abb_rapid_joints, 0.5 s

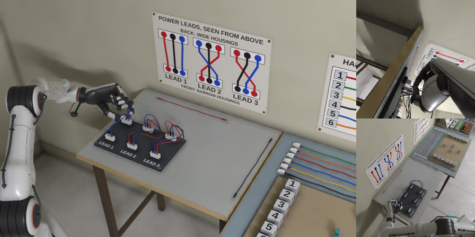R joints -51 53 75 -110 106 17, 633 291 840, 12 -95 -30, 99 11 4, 0, tips 22 57 155, 27 75 158, 9 64 89, -14 61 79, -31 59 72. Torso joints 380. Base. Camera -66 -1007 2030, 45 62 -64, 78 -62 -6
MoveAbsJ [-51.3,52.5,74.7,-109.9,105.7,16.8], vmax, fine, tool0;
g_MoveTo 0.0;
Set_thumb [22.5,56.7,155.0];
Set_index [26.6,75.0,157.6];
Set_middle [9.2,63.9,88.9];
Set_ring [-14.5,61.2,79.0];
Set_little [-31.4,59.2,71.8];
Set_torso [379.7];
Set_base [0.0,0.0,0.0];

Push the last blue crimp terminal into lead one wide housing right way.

MoveAbsJ [-51.4,53.2,74.9,-110.4,105.8,17.9], vmax, fine, tool0;
Set_thumb [28.4,79.6,140.9];
Set_index [31.3,52.0,141.5];
Set_middle [9.2,63.9,88.8];
Set_ring [-15.1,61.5,79.3];
Set_little [-30.3,58.9,72.5];
